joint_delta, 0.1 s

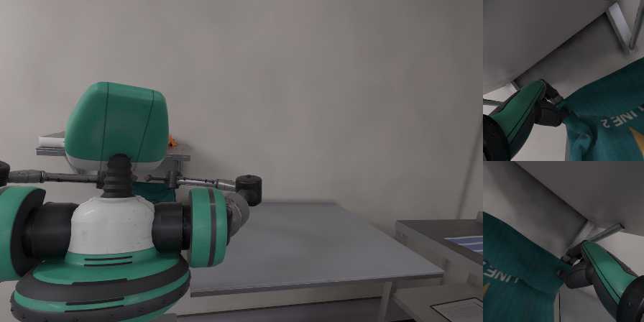R joints 109 40 -97 97 20 -56 88, 726 -110 962, 59 5 -80, 81 -4 59, 3, tips 15 42 123, 22 59 126, 4 60 126, -13 55 123, -27 55 109. L joints 117 38 -108 97 20 -53 97, 726 101 964, 61 -8 -79, -79 -4 -61, 0, tips 19 -43 123, 16 -60 126, 3 -56 125, -13 -50 122, -27 -53 109. Torso joints 155. Base. Camera -538 -112 1354, 95 -26 -19, -25 -96 9

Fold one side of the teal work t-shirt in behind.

R507535509572473463516497t504528486i498480492m501490496r500499498l500500500 L519528499570473452518500t501474486i504522491m501509496r500500500l500500500 B500500500
